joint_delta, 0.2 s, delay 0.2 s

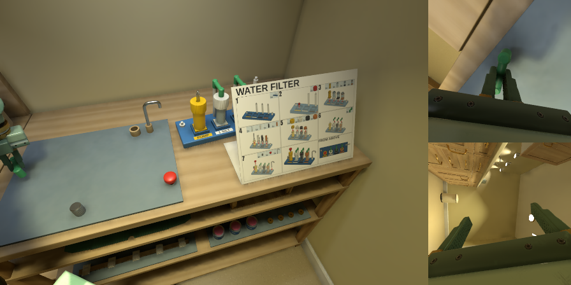R joints 5 21 -120 34 -64 108 -150, -191 -203 744, -79 54 29, 0 -47 88, 110. L joints 56 74 -69 39 115 -92 -126, 309 744 915, -16 8 -98, 87 -45 -18, 13. Torso joints 385. Base. Camera 127 27 1425, 67 23 -71, 33 -94 0

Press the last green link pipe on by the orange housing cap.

R501500500500500501500500 L501498500497499499500493 B508498500
